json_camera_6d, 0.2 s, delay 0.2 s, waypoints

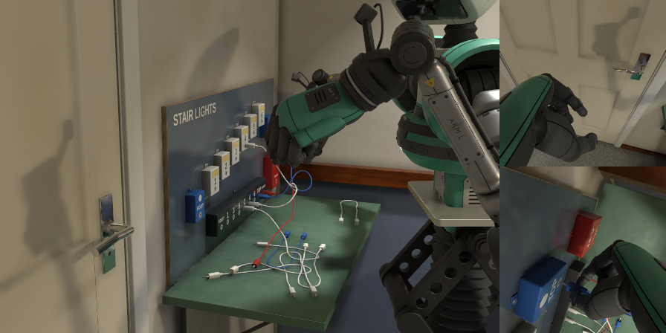R 101 -113 1929, -71 51 -48, 7 73 67, 1, tips 17 36 125, 16 60 125, 7 44 64, -10 43 57, -22 41 52. L 58 -14 809, -12 66 74, 98 -5 20, 14, tips 15 -26 124, 15 -67 125, 6 -43 74, -10 -41 66, -21 -39 60. Base. Camera 1389, 1 -97 -23
{"right": {"position": [0.101, -0.113, 1.929], "rotation": [-0.699, -0.444, 0.560, 0.074, 0.734, 0.675], "gripper": 0.001, "thumb": [0.017, 0.036, 0.125], "index": [0.016, 0.060, 0.125], "middle": [0.007, 0.044, 0.064], "ring": [-0.010, 0.043, 0.057], "little": [-0.022, 0.041, 0.052]}, "left": {"position": [0.058, -0.014, 0.809], "rotation": [-0.167, -0.750, 0.640, 0.979, -0.049, 0.198], "gripper": 0.014, "thumb": [0.015, -0.026, 0.124], "index": [0.015, -0.067, 0.125], "middle": [0.006, -0.043, 0.074], "ring": [-0.010, -0.041, 0.066], "little": [-0.021, -0.039, 0.060]}, "base": [0.000, 0.000, 0.000]}

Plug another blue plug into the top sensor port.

{"right": {"position": [0.097, -0.114, 1.931], "rotation": [-0.688, -0.448, 0.571, 0.082, 0.734, 0.674], "gripper": 0.001, "thumb": [0.018, 0.042, 0.123], "index": [0.017, 0.054, 0.124], "middle": [0.007, 0.044, 0.064], "ring": [-0.010, 0.043, 0.057], "little": [-0.021, 0.041, 0.052]}, "left": {"position": [0.059, -0.015, 0.809], "rotation": [-0.169, -0.750, 0.640, 0.979, -0.052, 0.197], "gripper": 0.014, "thumb": [0.015, -0.027, 0.125], "index": [0.015, -0.068, 0.126], "middle": [0.007, -0.043, 0.074], "ring": [-0.010, -0.041, 0.066], "little": [-0.021, -0.039, 0.059]}, "base": [0.000, 0.000, 0.000]}
